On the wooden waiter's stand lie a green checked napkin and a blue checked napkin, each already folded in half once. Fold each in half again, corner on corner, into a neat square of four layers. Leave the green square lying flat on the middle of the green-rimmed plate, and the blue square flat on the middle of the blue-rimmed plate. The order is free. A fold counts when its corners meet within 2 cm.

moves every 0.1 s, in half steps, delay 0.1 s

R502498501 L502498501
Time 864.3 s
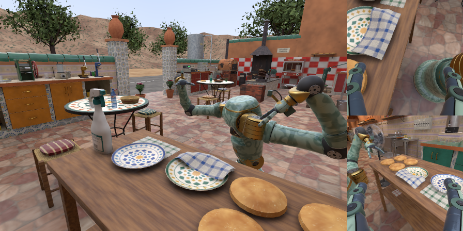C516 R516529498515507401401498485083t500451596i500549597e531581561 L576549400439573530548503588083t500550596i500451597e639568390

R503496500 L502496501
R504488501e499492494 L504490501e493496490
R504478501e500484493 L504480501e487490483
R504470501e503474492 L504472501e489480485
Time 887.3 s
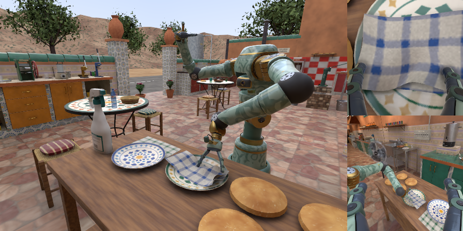C516 R516465498515507401401498484083t500450596i500549597e537517554 L530586386472579446432523570083t500549597i500451597e584517376

L495502507
L497502505
L498498503t500502499
L499490504t500498499i500504500
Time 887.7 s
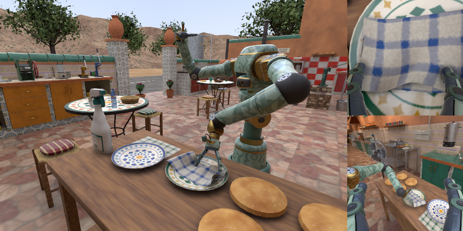C516 R516465498515507401401498484083t500450596i500549597e537517554 L529586387472579446432523570083t500548597i500451597e582517376

L499476502t500497501i500506502
L497464498500500500500t500491503i500514504
L482464494507500507500t500498500i500502500
L467472491514500515500t500495501i500507501
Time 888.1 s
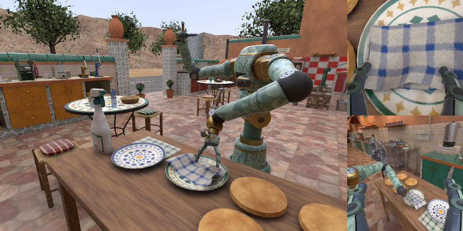C516 R516465498515507401401498484083t500450596i500549597e537517554 L528580387472580447432523570074t500543598i500459599e583516376

L458484487517500517500t500492501i500511501
L457490489519500518500t500501499i500498499
L464492492516500516500t500505498i500492497
L477494494510500510500
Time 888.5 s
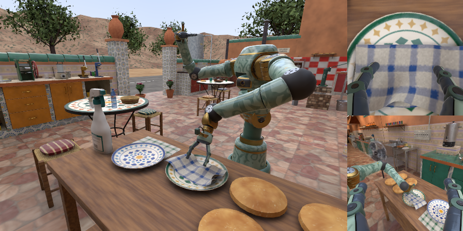C516 R516465498515507401401498484083t500450596i500549597e537517554 L518577384461582457430505572065t500540598i500464599e584514375

L490496497505500506500
Li500497499
L502498501500500500500t500501500
hold
hold
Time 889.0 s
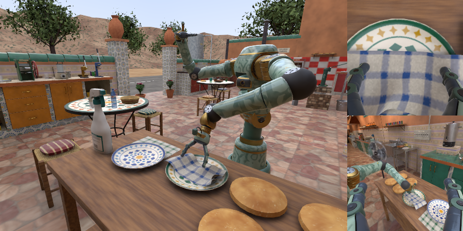C516 R516465498515507401401498484083t500450596i500549597e537517554 L516577383459582460430500572080t500546597i500455597e584514375

L493510500503498502500
L487522498507496505500
L487528498504496505500
L491528499502498504500
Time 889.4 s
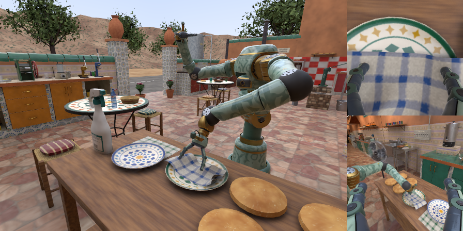C516 R516465498515507401401498484083t500450596i500549597e537517554 L514580383458582462429496570080t500546597i500455597e583515375

L494526501
L500520503
L502516501
L503516500
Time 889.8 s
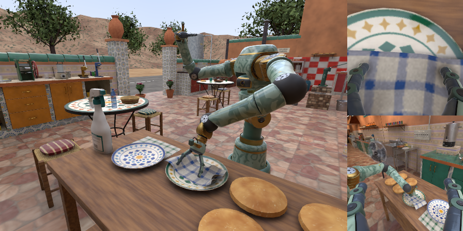C516 R516465498515507401401498484083t500450596i500549597e537517554 L512586383457582462429495570080t500546597i500455597e580517377

L502514501
L502510501
L504508501t500499500
L506508499
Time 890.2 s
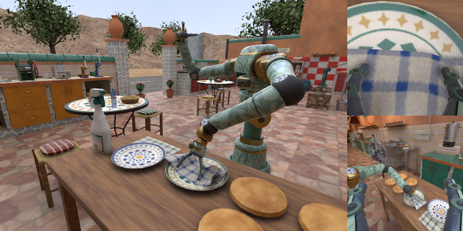C516 R516465498515507401401498484083t500450596i500549597e537517554 L512588383456581462429494570081t500547596i500455597e580519377

L507508497498500496500
L509508494496498495500t500498500
L510508493496498495500
L510508493496500495500t500497501
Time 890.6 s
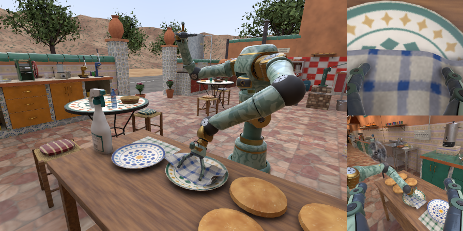C516 R516465498515507401401498484083t500450596i500549597e537517554 L513588382458581460428497570081t500547595i500456597e580519377

L509508494
L507508493498500496500t500497501
Lt500498501i500498500
L506508495
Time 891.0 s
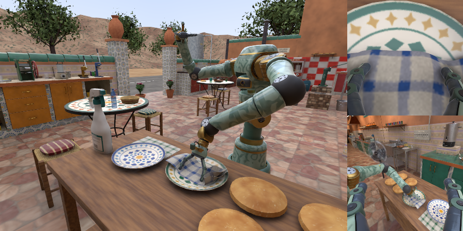C516 R516465499515507401401498484083t500450596i500549597e537517554 L514589381459582459429500570079t500547596i500456597e580519377

Li500497500
Lt500496502
Li500496500
hold
Lt500493501i500502500
L504508498t500494500
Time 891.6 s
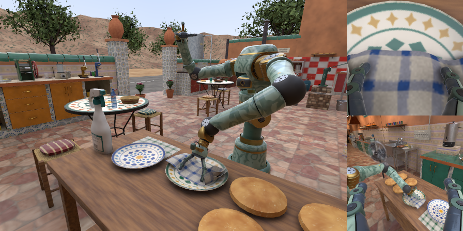C516 R516465499515507401401498484083t500450596i500549597e537517554 L514588381459582459429500570080t500546597i500456598e580519377

Li500503499
Lt500496500i500504500
L503506500501500498500t500495500i500506500
Li500507501
Lt500494501i500507501
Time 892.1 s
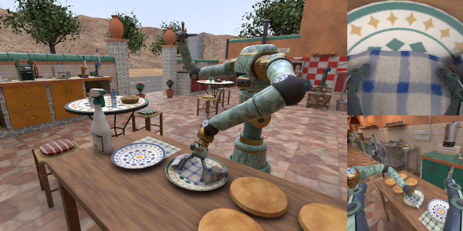C516 R516465498515507401401498484083t500450596i500549597e537517554 L514589381460582459428500570076t500544596i500456596e580519377

Li500508501
Lt500499501
Li500508501
L504506501500500500500i500508501
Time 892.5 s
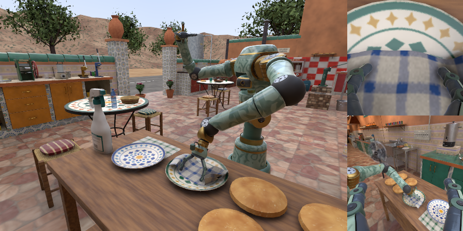C516 R516465498515507401401498484083t500450596i500549597e537517554 L514589381460582459428500570073t500543596i500459596e580519377

Li500508501
L503506500501500498500i500508501
hold
L503506500500500500500i500508501
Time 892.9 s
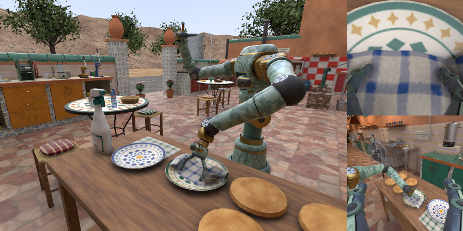C516 R516465498515507401401498484083t500450596i500549597e537517554 L514589381460582459428500570073t500544596i500460595e580519377

hold
L502504501501500498500t500494502i500510502
L502496501t500488502i500517501
L503490500500500500500t500486502i500520501
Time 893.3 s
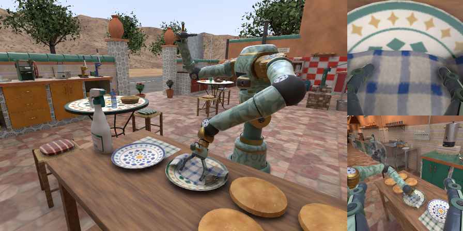C516 R516465498515507401401498484083t500450596i500549597e537517554 L514589381460582459428500570071t500543596i500461596e580519377

L503490500t500488500i500517499
L504490501t500491499i500511499
Lt500504499i500487500
hold
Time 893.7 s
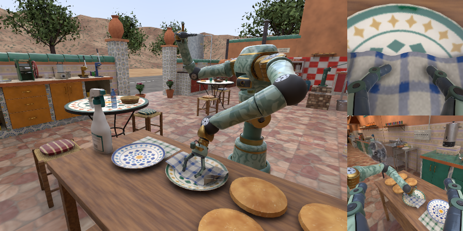C516 R516465498515507401401498484083t500450596i500549597e537517554 L515587381460582459428500570036t500529597i500481596e581518377

hold
hold
L500492500t500503500i500495500
L498488496t500511500i500488500
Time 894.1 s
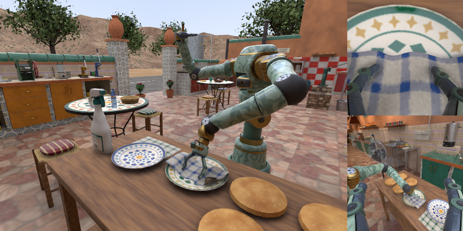C516 R516465498515507401401498484083t500450596i500549597e537517554 L515587381460582459428500570057t500535597i500466597e581518377

L500490490
L502492484
L507494483
L513498482
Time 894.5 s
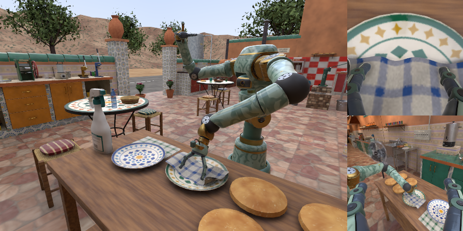C516 R516465498515507401401498484083t500450596i500549597e537517554 L514585378460582459428500570079t500545597i500455597e582517376

L516500484
L518498486
L519496487
L519496487
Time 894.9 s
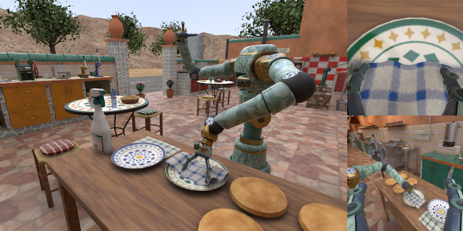C516 R516465498515507401401498484083t500450596i500549597e537517554 L517585375460582459428500570080t500546597i500455597e585516375

L517496487
L514494488
L511494491
L509494494
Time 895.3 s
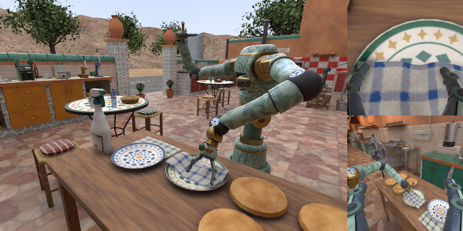C516 R516465498515507401401498484083t500450596i500549597e537517554 L520584372460582459428500570079t500546597i500456597e589515374

L506490499
L502482501
L498474506
L494472515
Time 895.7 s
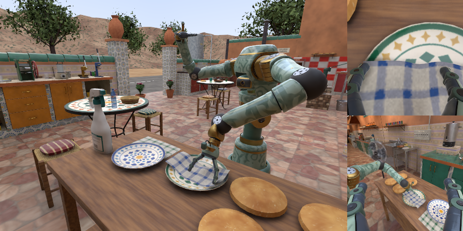C516 R516465498515507401401498484083t500450596i500549597e537517554 L521582371460582459428500570080t500546597i500455597e590513373

L489480526
L484488536
L483494537e471500506
L486496534
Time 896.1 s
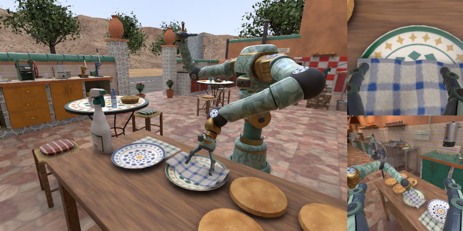C516 R516465498515507401401498484083t500450596i500549597e537517554 L519578376460582459428500570080t500546597i500455597e588513374

L490496527
L493498520
L497498510
hold
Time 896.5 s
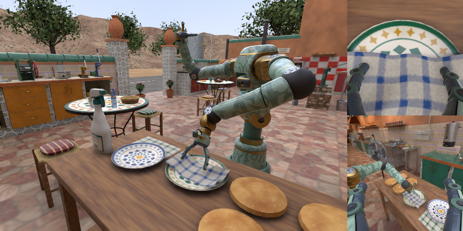C516 R516465498515507401401498484083t500450596i500549597e537517554 L516578382460582459428500570080t500546597i500455597e584514375

hold
hold
L500512497499496502500
L499524494499494502500
L500528497500496500500
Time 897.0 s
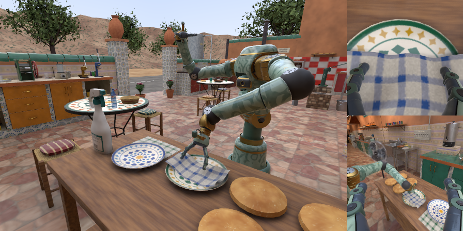C516 R516465498515507401401498484083t500450596i500549597e537517554 L515579382460582458428500569080t500546597i500455597e583514375

L501526498
L503522500500498500500
L502518501
L502516501
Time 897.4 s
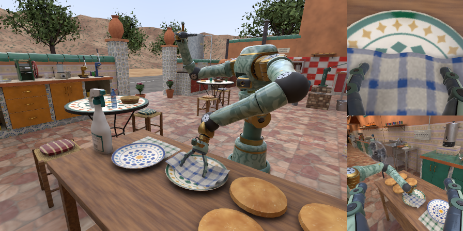C516 R516465498515507401401498484083t500450596i500549597e537517554 L515585381461582457426500567080t500546597i500455597e581517376

L502514501
L502512501
L502510501
hold
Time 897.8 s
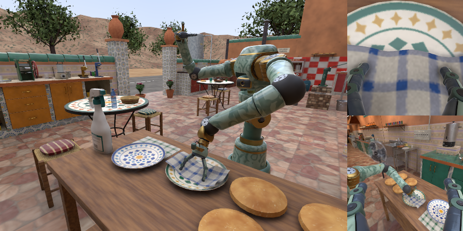C516 R516465498515507401401498484083t500450596i500549597e537517554 L515588381461582457426500567080t500546597i500454597e580518377

L503504500501500498500t500495500i500506500
hold
L502504501500500500500
L503504502t500495500i500507501
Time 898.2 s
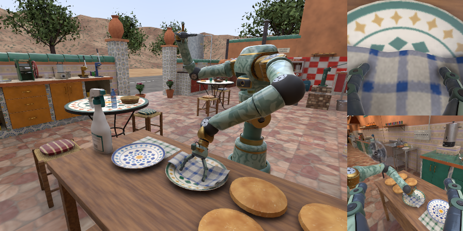C516 R516465498515507401401498484083t500450596i500549597e537517554 L515589381462582457426500567077t500544596i500456596e580518377

Li500508501
hold
Lt500501501i500508501
Li500508501
L502504501501502498500i500508501
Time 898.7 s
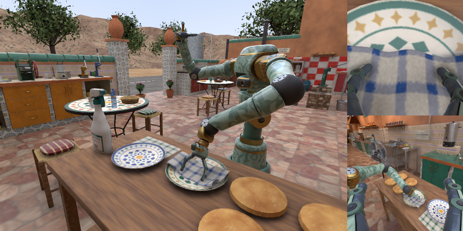C516 R516465498515507401401498484083t500450596i500549597e537517554 L515589381461582457426500567071t500542596i500460596e580518377

L502504501t500501500i500508501
L502504501500500500500
Li500507501
Li500507501
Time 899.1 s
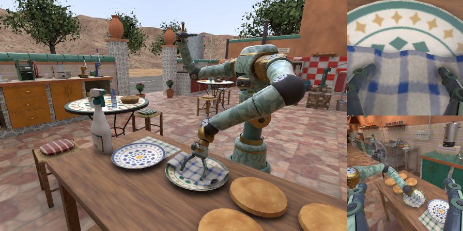C516 R516465498515507401401498484083t500450596i500549597e537517554 L515589381461582457426500567070t500543596i500462596e580518377

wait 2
Lt500494501i500508501
Lt500489501i500515501
Lt500486501i500520500
Lt500487501
L503498500t500489500i500517499
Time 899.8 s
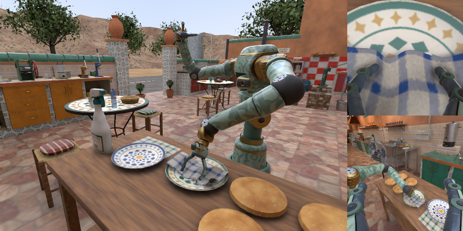C516 R516465498515507401401498484083t500450596i500549597e537517554 L515589381461582457426500567058t500538597i500468596e580518377

L503492500i500510499
L503492500t500497499i500501500
Li500495501
L502494501t500501500i500496501
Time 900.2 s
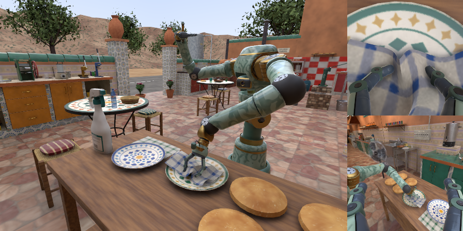C516 R516465498515507401401498484083t500450596i500549597e537517554 L515588381461582458426500567034t500528597i500483596e580518377

L502496501t500501500i500490501
Lt500506500i500487500
Li500488500
hold
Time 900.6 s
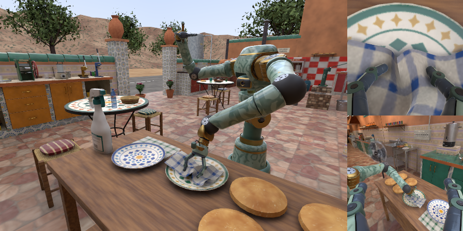C516 R516465498515507401401498484083t500450596i500549597e537517554 L515587381461582458426500567046t500530597i500473597e580518377

hold
hold
hold
L503496502
hold
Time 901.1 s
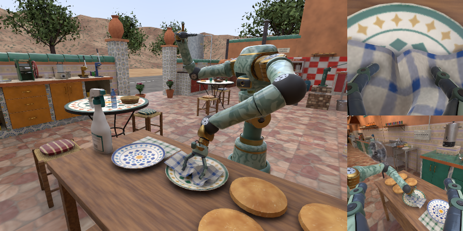C516 R516465498515507401401498484083t500450596i500549597e537517554 L515587381461582458426500567058t500535596i500466597e580518377

hold
hold
L498490503491500491500
L494484505484500484500
L494492505482500480500
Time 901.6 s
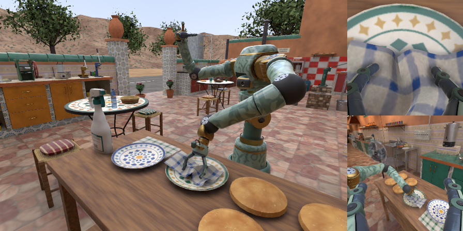C516 R516465498515507401401498484083t500450596i500549597e537517554 L515586381464582455426503567058t500535596i500466597e579518377

L495500504482500480500
L498504503488500489500
L502506501495500497500
L504506501
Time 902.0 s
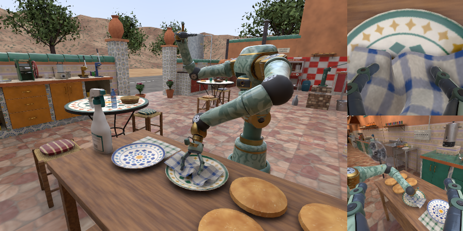C516 R516465498515507401401498484083t500450596i500549597e537517554 L514586382474580446427520566058t500535596i500466597e573519380

L503504500501500498500
L505502496
L506502495500500500500
L509502494
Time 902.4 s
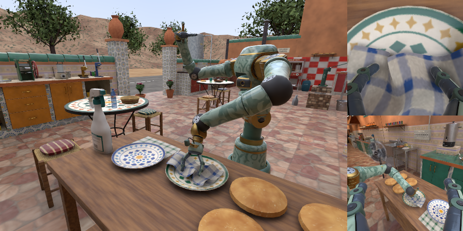C516 R516465498515507401401498484083t500450596i500549597e537517554 L514587381474580446427521566058t500535596i500466597e574519380

L510502493
L510502493
L510502493t500497501
L509502494
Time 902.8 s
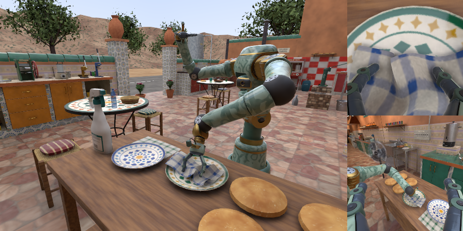C516 R516465498515507401401498484083t500450596i500549597e537517554 L515587380474580446427520566060t500537596i500466597e575519379

L509502494
L508500496t500496500
L504496498
L500492500t500496500
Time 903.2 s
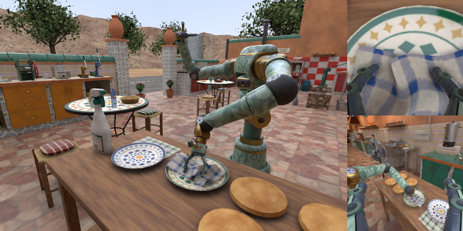C516 R516465498515507401401498484083t500450596i500549597e537517554 L516587379474580446427520566059t500536596i500466597e576518379

L499490502t500499500
L500492503t500501500
Lt500502500
hold
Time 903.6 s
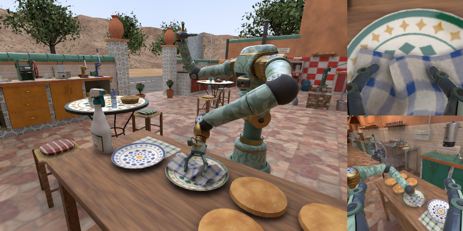C516 R516465498515507401401498484083t500450596i500549597e537517554 L516585379474580446427521566056t500533596i500466597e576518379

hold
L504498501507500510500t500498500i500504500
L506498499514500518500t500493500i500511500
L506502499518500520500t500498500i500503500
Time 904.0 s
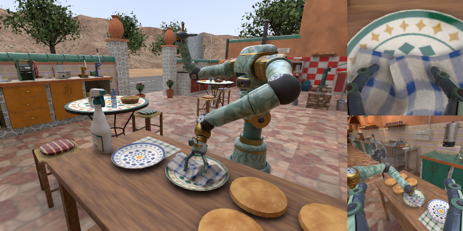C516 R516465498515507401401498484083t500450596i500549597e537517554 L516585379470581449427515566055t500533596i500467597e577518378

L506508499518500520500t500494500i500508500
L504510501511500513500t500501500i500497500
L502510501
L502512501i500496500
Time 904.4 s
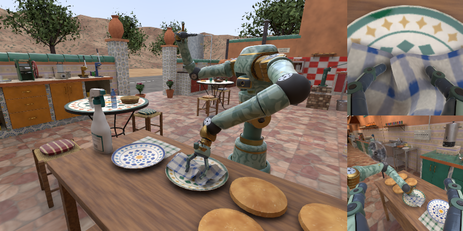C516 R516465498515507401401498484083t500450596i500549597e537517554 L517587379461582457426500567045t500529597i500473597e582517376

L502510501t500506500i500493500
L502506501503500500500t500515500i500481500
L502504501t500520499i500476498
Lt500518498i500475496
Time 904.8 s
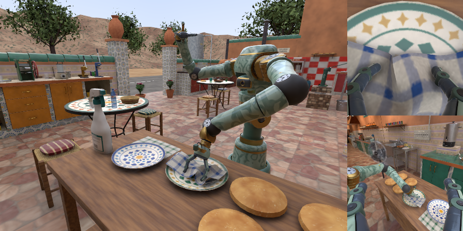C516 R516465499515507401401498484083t500450596i500549597e537517554 L516588379461582458426500567065t500539597i500463598e581518376

L503506500500500500500t500511497i500483494
L503504500t500505498
Lt500501499i500491496
L504502501t500499500
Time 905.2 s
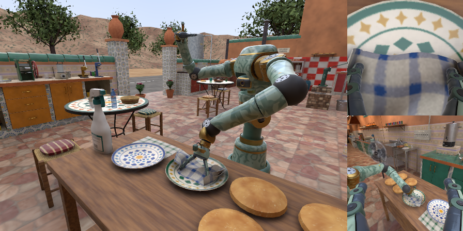C516 R516465498515507401401498484083t500450596i500549597e537517554 L516589380462582457426500567083t500553595i500449596e581518377

Lt500498501i500495498
Lt500497501
Lt500497502i500497499
L503502500t500497502i500498499
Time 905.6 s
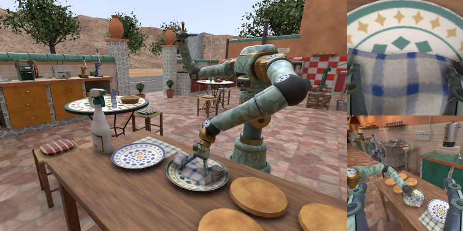C516 R516465498515507401401498484083t500450596i500549597e537517554 L516589380461582458426500567083t500552595i500446595e581518377

Lt500497502i500499499
L503502500t500496502i500500499
Li500501500
Li500502500
L502502501t500496502i500503501
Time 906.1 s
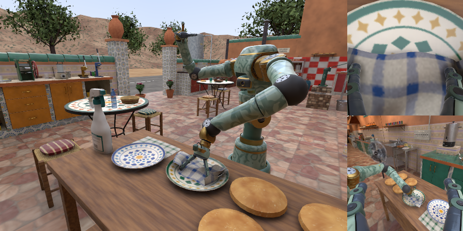C516 R516465498515507401401498484083t500450596i500549597e537517554 L516589380461582458426499567083t500551596i500446595e581518377

Li500504502
Lt500495502i500505502
Li500505502
Li500506502
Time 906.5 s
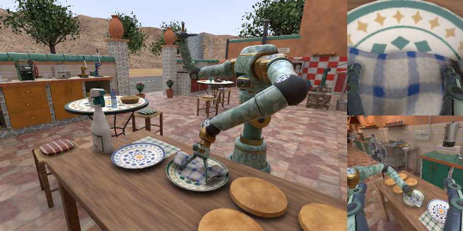C516 R516465498515507401401498484083t500450596i500549597e537517554 L516589380461582458426499567083t500550597i500447595e581518377

Lt500496501
Li500505502
Lt500496501i500505502
hold
Li500506503
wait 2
Li500506503
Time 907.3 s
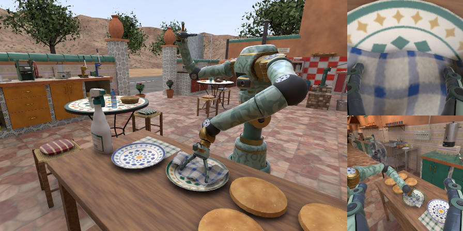C516 R516465498515507401401498484083t500450596i500549597e537517554 L516589380461582458426500567083t500549596i500449596e581518377

L503500500i500507503
L503496500
L503488500t500492501i500513501
L502480501t500489500i500512500
L500476503i500508498
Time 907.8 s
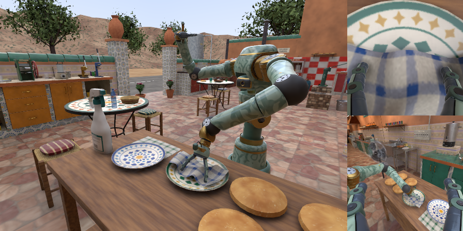C516 R516465498515507401401498484083t500450596i500549597e537517554 L516588380462582458426500567079t500545597i500456599e581518376

L499474504t500493499i500507498
L498476506t500494499i500509499
L497480508t500495500i500504500
L497484508t500494500i500505500
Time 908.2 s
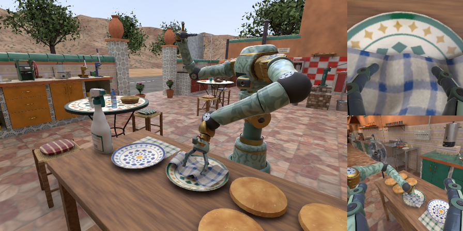C516 R516465498515507401401498484083t500450596i500549597e537517554 L516583381462582458426500567056t500534597i500467597e582516376

L497488508t500499500i500510499
L499490504t500482497i500533490
Lt500499500i500501500
L502496501t500500499
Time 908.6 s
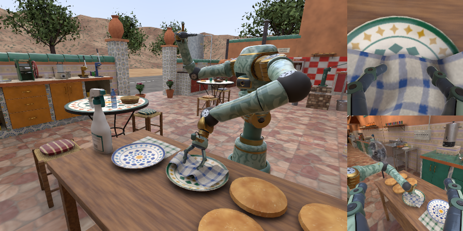C516 R516465498515507401401498484083t500450596i500549597e537517554 L515580382462582458426500567036t500528597i500480596e582516376

Lt500506500
Lt500502500
hold
hold
